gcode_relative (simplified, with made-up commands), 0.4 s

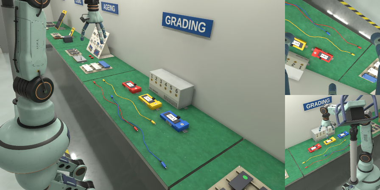R 347 199 427, 0 0 -100, 0 100 0, 142, tips 0 -82 147, 71 41 147, -71 41 147. Base. Camera -27 -858 686, 48 72 -50, 84 -55 2

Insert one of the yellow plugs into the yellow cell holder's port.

G91 G1 X2.6 Y-6.6 Z-7.0 A0.0 B0.0 C0.0 S137.1
M100 (thumb) 0.0 9.0 0.0
M100 (index) -8.0 -5.0 0.0
M100 (middle) 8.0 -5.0 0.0
